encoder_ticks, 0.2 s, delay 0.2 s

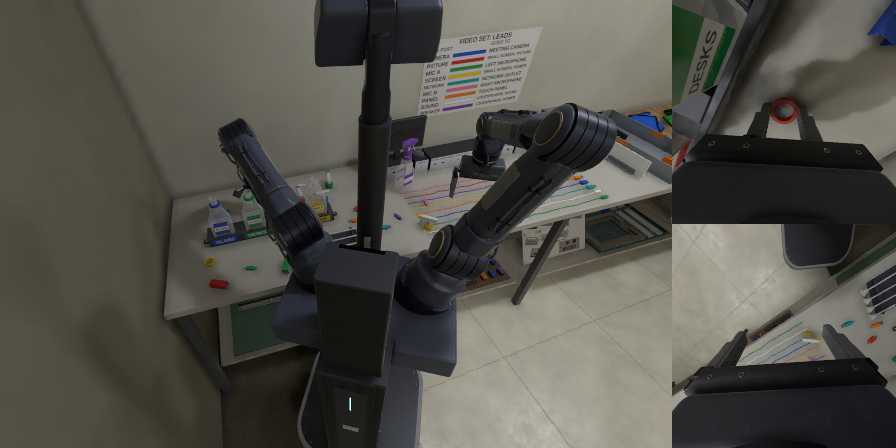R joints -3 -1 1 118 -22 66 13, 332 -251 319, 0 0 -100, 0 100 0, 110. L joints 41 55 -1 71 -21 42 -57, 453 536 13, 0 0 -100, 49 87 0, 38. Torso joints 578. Base. Camera -536 -69 970, 70 20 -69, 24 -97 -3
2017,2035,2061,3391,1798,2801,2201,110,2517,2675,2033,2861,1812,2524,1397,38,578,0,0,2048

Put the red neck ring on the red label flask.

2017,2035,2061,3391,1798,2801,2200,110,2514,2667,2031,2868,1811,2520,1401,28,578,0,0,2048
